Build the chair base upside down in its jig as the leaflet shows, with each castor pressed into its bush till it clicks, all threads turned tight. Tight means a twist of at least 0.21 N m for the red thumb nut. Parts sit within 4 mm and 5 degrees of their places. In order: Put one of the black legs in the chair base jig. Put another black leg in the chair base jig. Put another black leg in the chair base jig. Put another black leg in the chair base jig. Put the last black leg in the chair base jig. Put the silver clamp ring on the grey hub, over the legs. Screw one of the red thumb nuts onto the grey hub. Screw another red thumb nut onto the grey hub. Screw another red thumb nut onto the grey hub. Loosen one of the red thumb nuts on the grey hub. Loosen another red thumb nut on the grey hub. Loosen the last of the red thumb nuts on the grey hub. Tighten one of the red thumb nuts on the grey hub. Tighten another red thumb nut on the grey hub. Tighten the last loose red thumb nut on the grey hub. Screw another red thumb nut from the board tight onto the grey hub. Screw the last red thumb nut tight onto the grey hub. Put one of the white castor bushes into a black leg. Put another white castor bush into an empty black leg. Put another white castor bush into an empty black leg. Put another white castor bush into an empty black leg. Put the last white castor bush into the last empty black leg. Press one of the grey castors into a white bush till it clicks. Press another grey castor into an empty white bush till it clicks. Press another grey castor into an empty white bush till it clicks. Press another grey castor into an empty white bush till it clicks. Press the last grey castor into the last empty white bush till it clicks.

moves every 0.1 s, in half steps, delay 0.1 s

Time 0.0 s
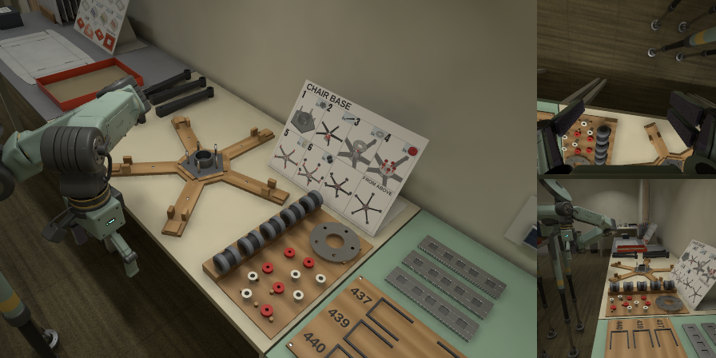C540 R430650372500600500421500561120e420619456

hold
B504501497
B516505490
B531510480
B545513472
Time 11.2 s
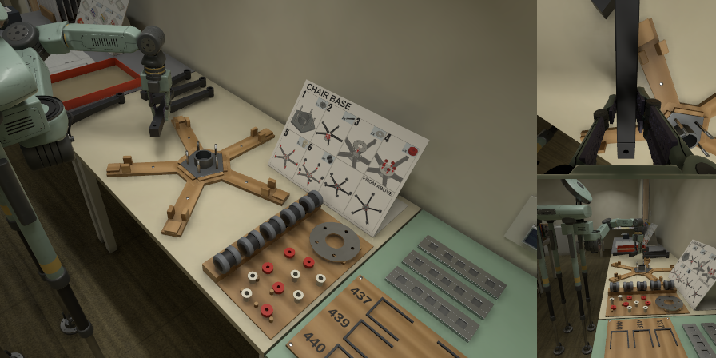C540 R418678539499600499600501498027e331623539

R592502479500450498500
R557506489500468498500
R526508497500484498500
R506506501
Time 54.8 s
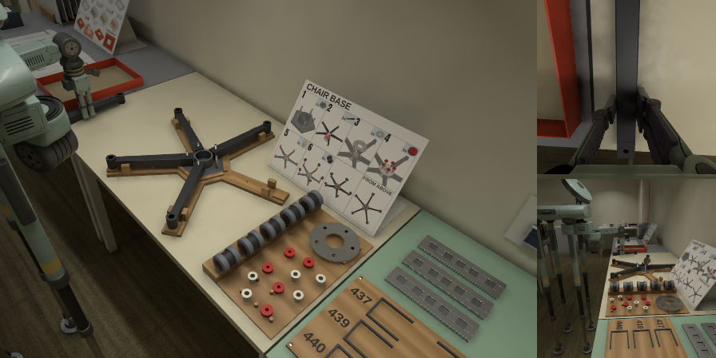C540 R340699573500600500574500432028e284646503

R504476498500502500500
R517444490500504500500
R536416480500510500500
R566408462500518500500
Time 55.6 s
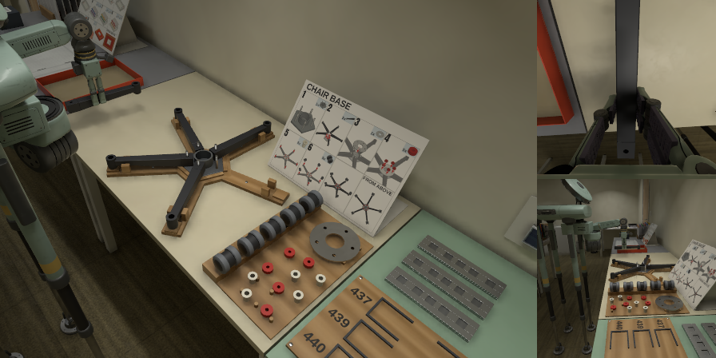C540 R358679562500600501561501421027e288634507

R619498430500530498500
R619500430500530498500
R617500432498530498500
R621500430498532498500
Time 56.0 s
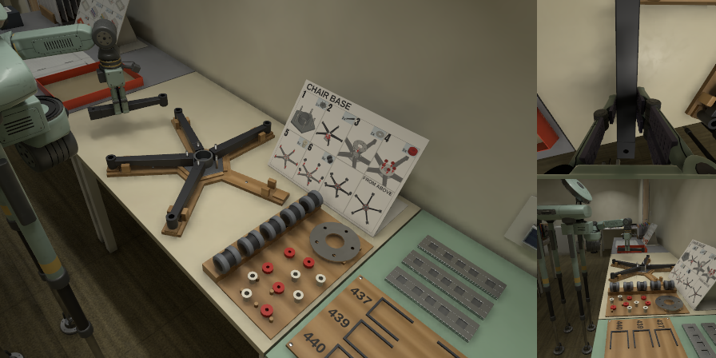C540 R382678548499600501543501410027e298630518

R617500432500532498500
R619500430500532498500
R617500432500530498500
R619500430498530498500
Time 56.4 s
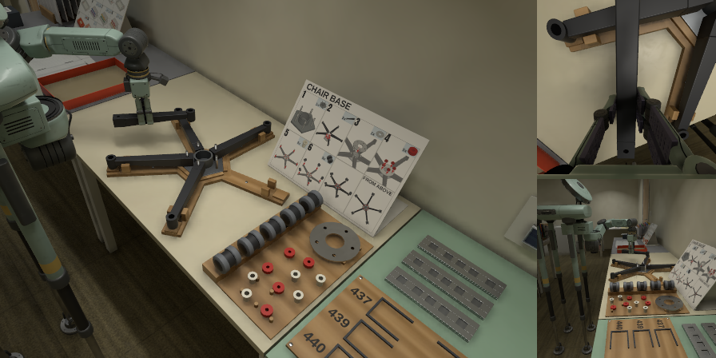C540 R406678534499600501521501402027e317625532

R621498432500532498500e635504557
R619498432500532498500e641526554
R619500432500530498500
R619500430500530498500
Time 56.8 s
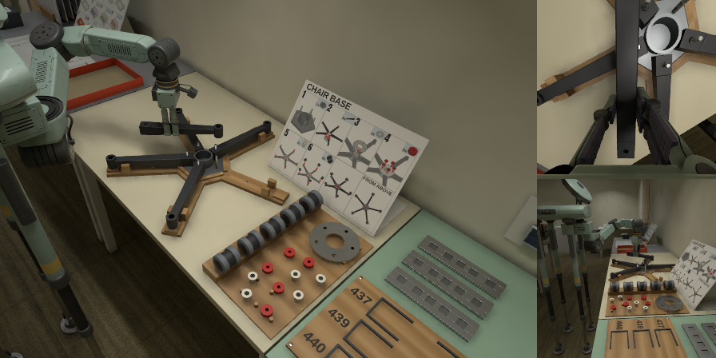C540 R434678518499600500497500400027e344624544

R619500432500530498500
R621500430500532498500
R619500432500532498500
R617498432500530496500
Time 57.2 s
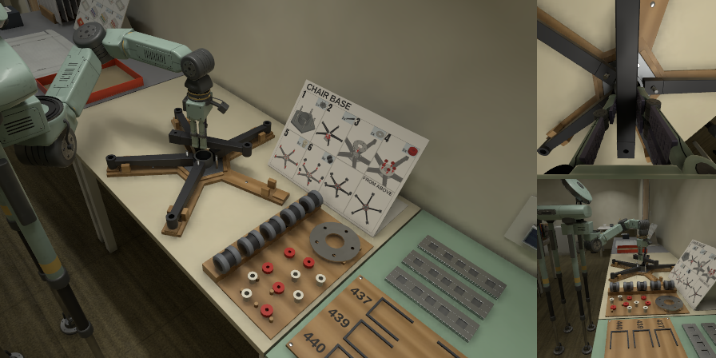C540 R455678505499600500478500403027e375623545

R615498434500530496500
R602500442500526498500
R581500454500522498500
R553504472500514498500
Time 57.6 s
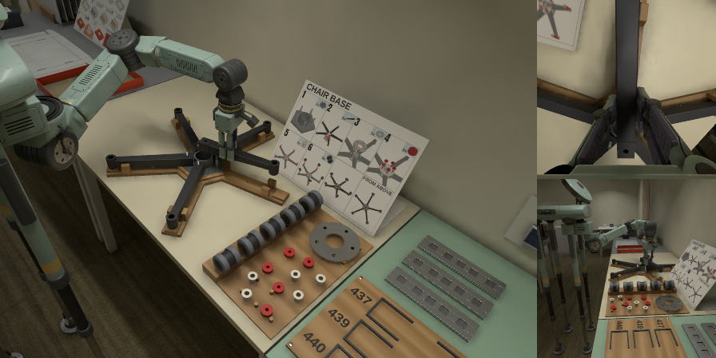C540 R480678490499600500456499410027e401624537

R525508489
R508508499500502498500
hold
hold
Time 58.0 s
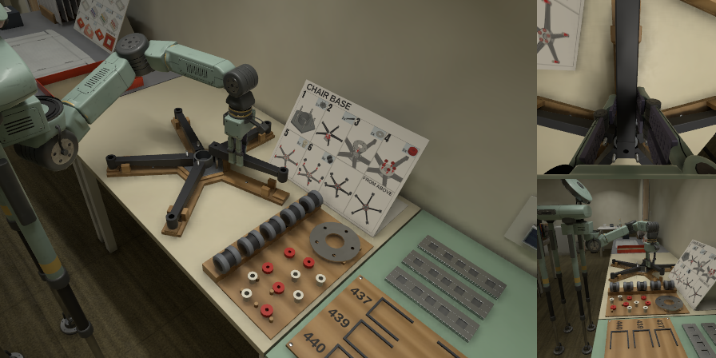C540 R485680488499600500452500413027e408625533

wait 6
R502500500
R502502500500498498500
R502512500
R500520500
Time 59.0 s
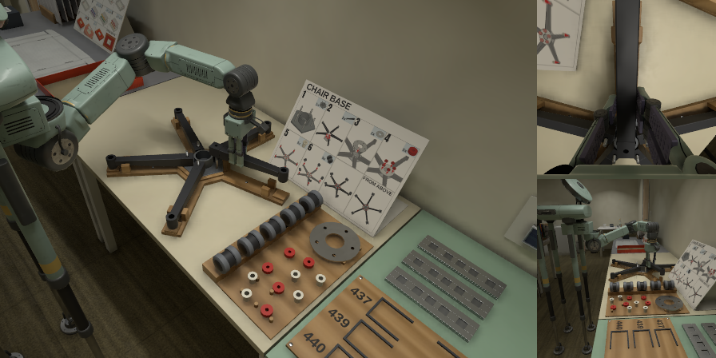C540 R486680488500600500452500412027e408625534

R500524500
R500524500
R500520500
R500516500
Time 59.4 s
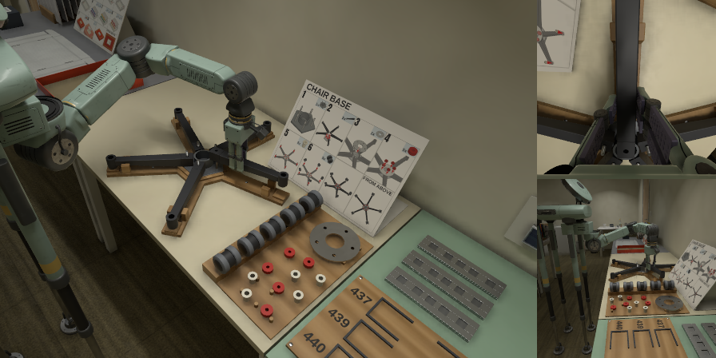C540 R486685488500600500452500412027e408627534

hold
hold
hold
R500504500
R500512500
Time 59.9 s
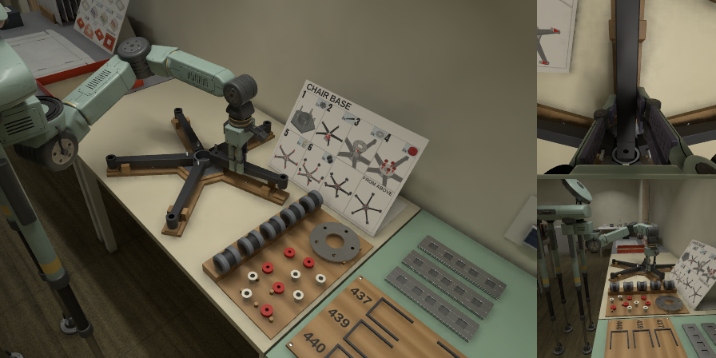C540 R486687488500600500452500412027e408628535

R500526500
R500534500
R500530500
R500518500
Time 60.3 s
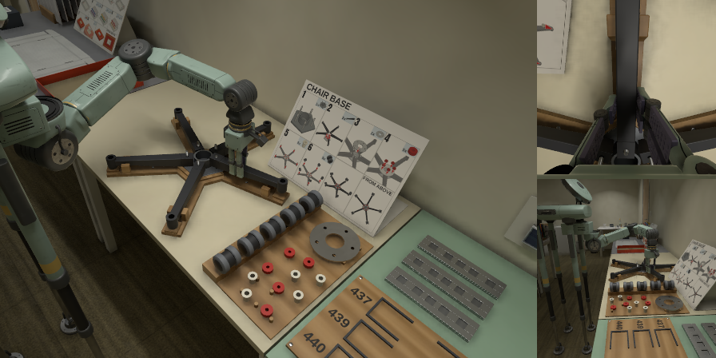C540 R486692488500600500452500412027e408631535

R500508500
R500502500
hold
hold
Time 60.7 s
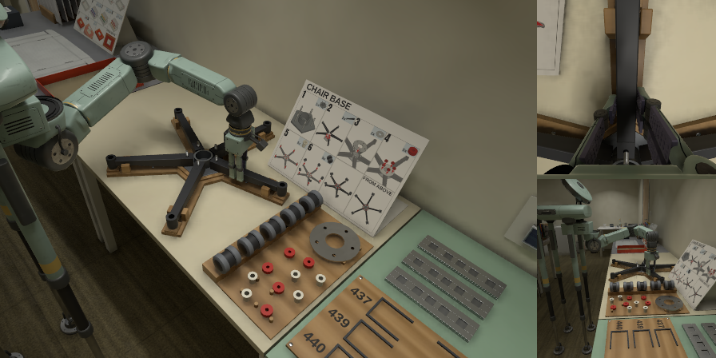C540 R486694488500600500452500412027e409632535

R500500500500500500510
R500500500500500500509
hold
hold
hold
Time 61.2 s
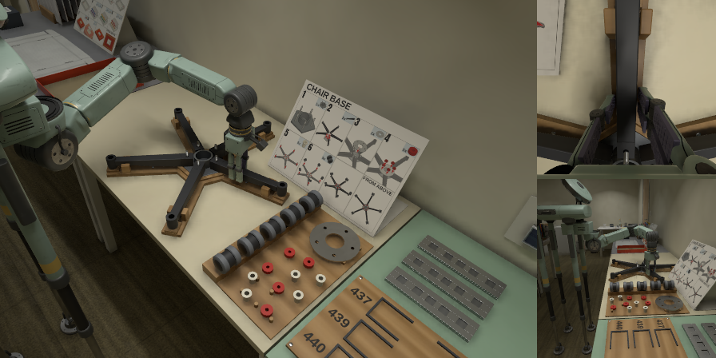C540 R486694488500600500452500412037e409632535

hold
R500492500
R500482500
R500462500
R500450500
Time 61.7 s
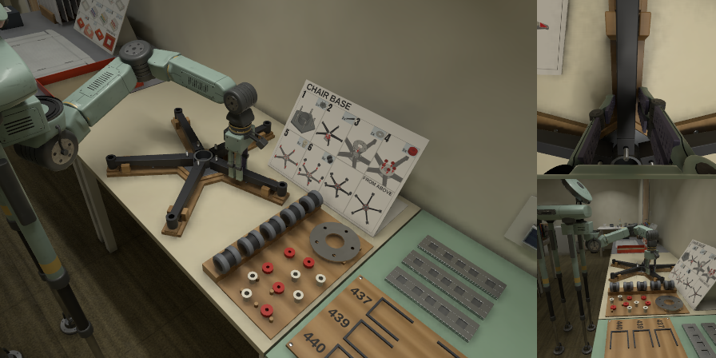C540 R486692488500600500452500412037e409631535

R500456500
R500474500
R500488500
hold
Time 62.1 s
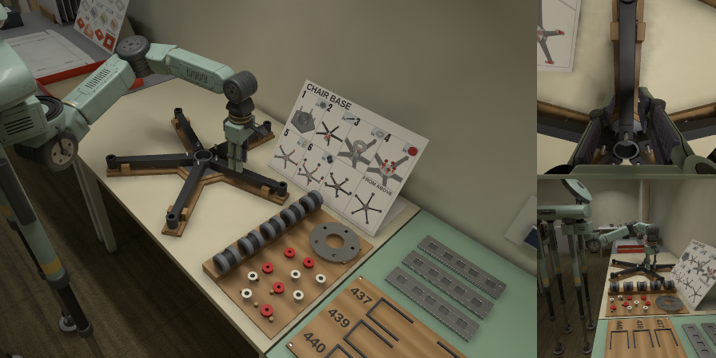C540 R486684488500600500452500412037e408627534

hold
hold
B499497500
B499490500
B499480500
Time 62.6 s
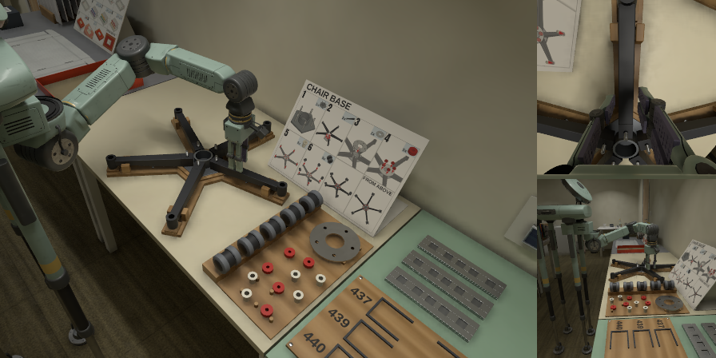C540 R486684488500600500452500412037e408627534

B500471501
B500467501
B499468501
B499473500
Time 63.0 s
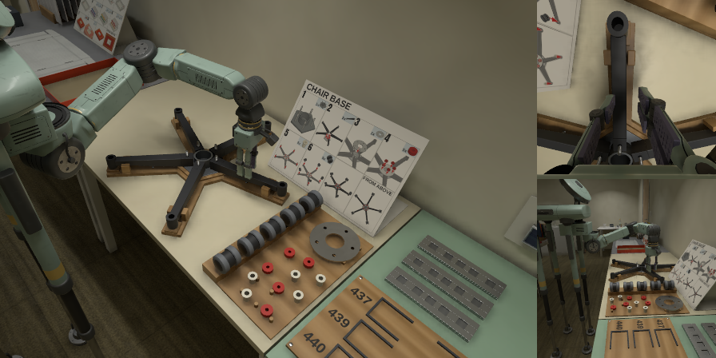C540 R494684479500600500453500412037e415627527

B499482500
hold
hold
hold
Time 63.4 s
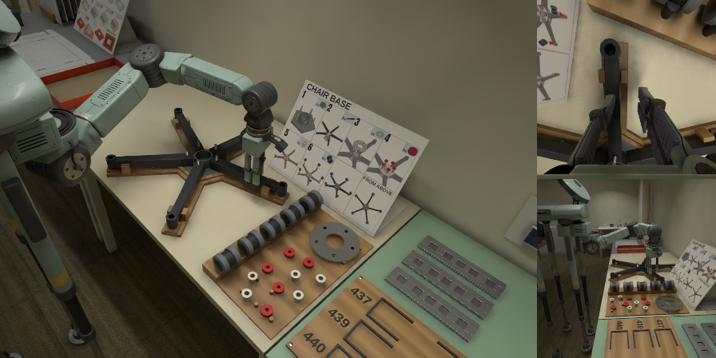C540 R498684474500600500453500412037e420627520

hold
hold
hold
R500500500500500500517
R505498493
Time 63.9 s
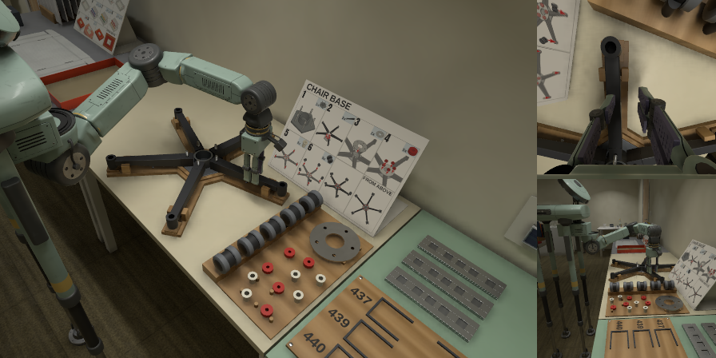C540 R498684474500600500453500412037e420627521

R512494484500502500500
R530486464500506500500
R548478442500510500500
R564474422500514500500
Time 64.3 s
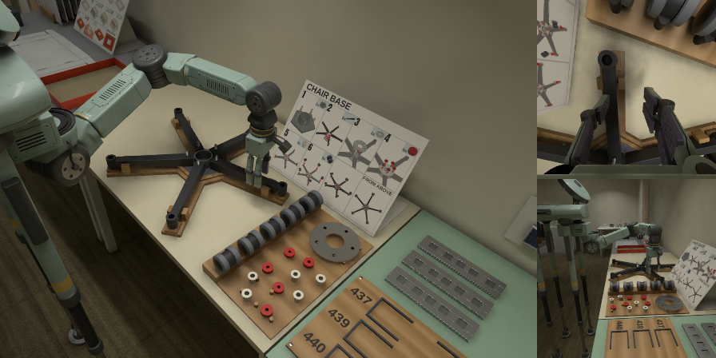C540 R502682469500600500450500413054e423627518

R574476409500516500500
R580484404500516500500
R582492404502514498500
R581498402502516498500
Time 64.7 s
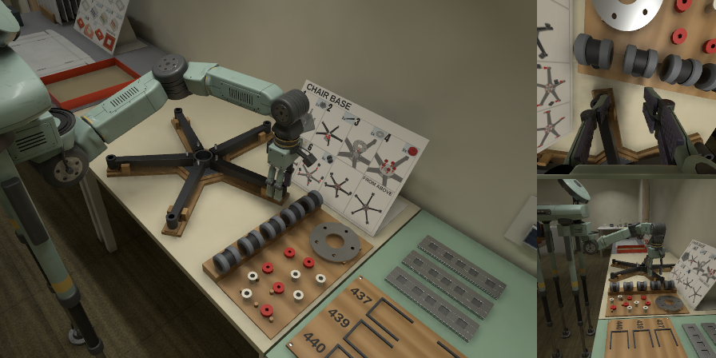C540 R517678451499600500441499419054e440626503

R580502404500516498500
R580514404500516498500
R580530406500516498500
R569554416500514498500
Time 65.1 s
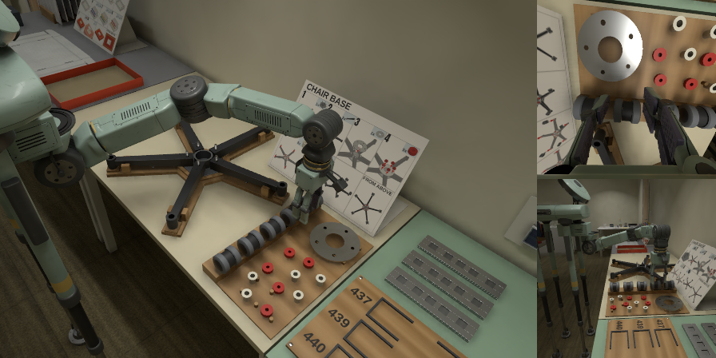C540 R533679431499600500432499426054e455629480

R557566433502510498500
R536556460502506496500
R518534482
R507516495
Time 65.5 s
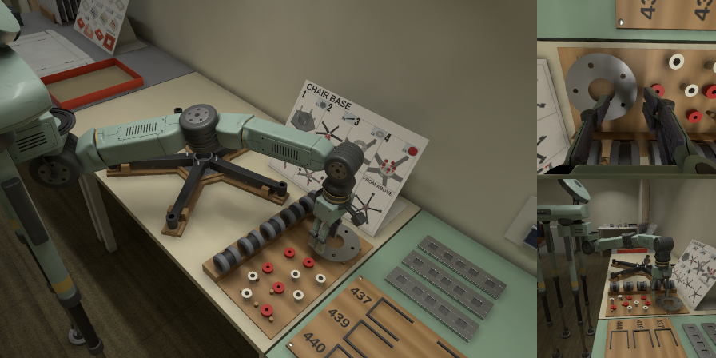C540 R543690419499600500428500431054e463637459

hold
hold
R500500502
hold
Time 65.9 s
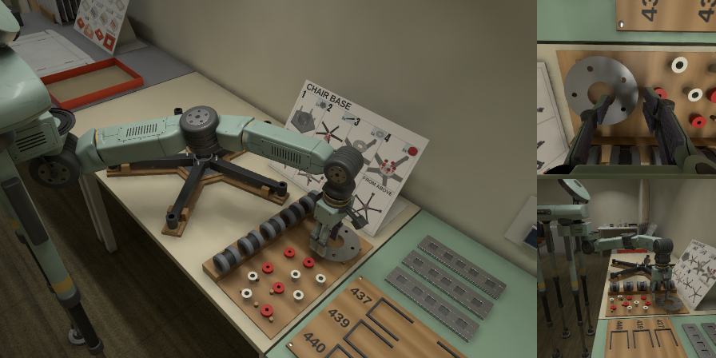C540 R544691418500600500428500431054e463638459

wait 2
R500504502500502500500
R500512502
R500524502
R500532500
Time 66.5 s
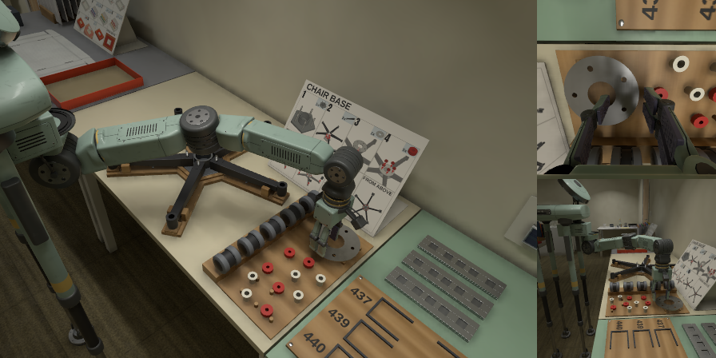C540 R544692419500600500427500432054e463639460

R500530500
R500520500
R500508500
hold
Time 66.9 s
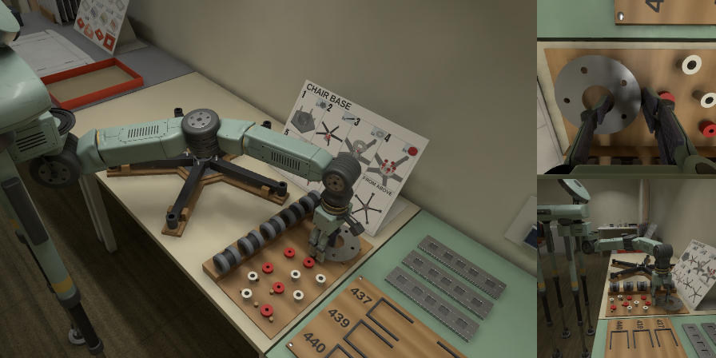C540 R544698419500600500427500432054e464641460

hold
R500500500498500502483
hold
R500500500500500500500
hold
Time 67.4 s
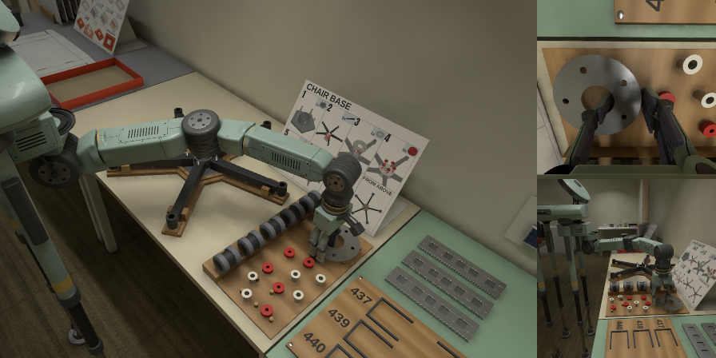C540 R544698419499600500427499432052e464642460

hold
hold
R500498500500500500494
hold
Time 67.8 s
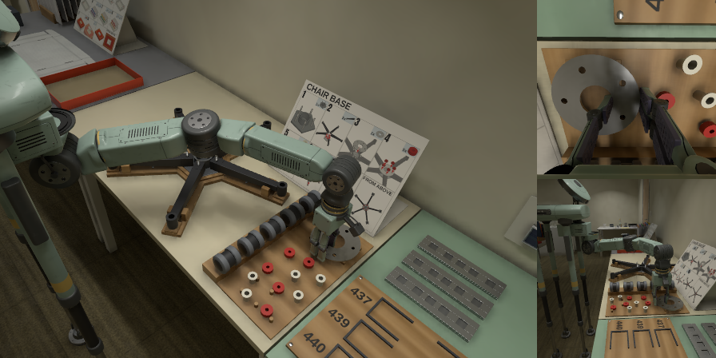C540 R544698419500600500427500432042e464642460

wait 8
R500486500
R500472500
R500438500
R496410502
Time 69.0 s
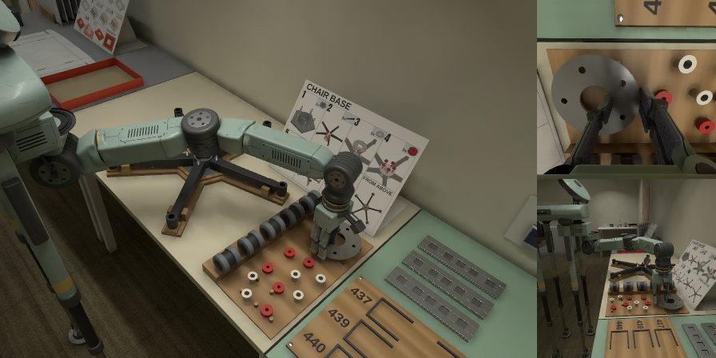C540 R544695419499600499427499432041e464641460

R483400512
R467416528
R440446553
R416472572
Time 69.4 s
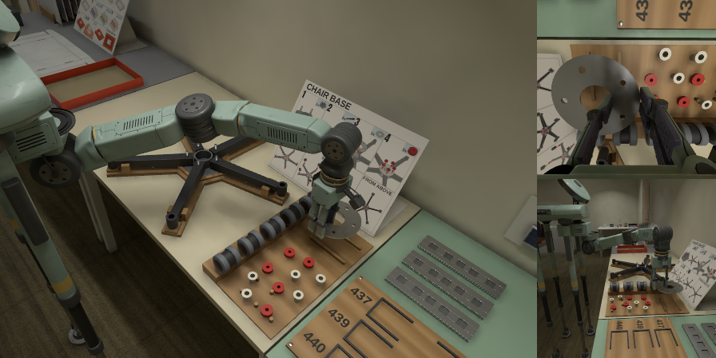C540 R540678421500600500427500432041e461632462

R397492586
R391496589
R389498587
R388498589
